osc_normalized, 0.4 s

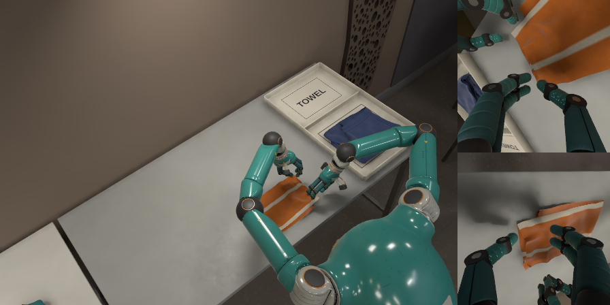R 429 -130 861, 14 38 -92, -5 93 37, 51, tips 0 -35 145, 12 34 146, -12 34 146. L 544 -103 889, -19 -33 -93, 48 79 -38, 8, tips 0 13 145, 12 -12 147, -12 -12 147. Base. Camera -257 657 2367, 55 -32 -77, -57 -82 -7

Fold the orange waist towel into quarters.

[-0.013, -0.004, 0.030, -0.051, 0.012, 0.002, 0.28, 0.000, 0.028, 0.000, 0.000, -0.017, -0.002, 0.000, -0.017, -0.002, 0.027, 0.000, -0.008, 0.018, -0.154, -0.416, 0.74, 0.000, 0.015, 0.001, 0.000, -0.017, 0.002, 0.000, -0.010, 0.003, 0.000, 0.000, 0.000]
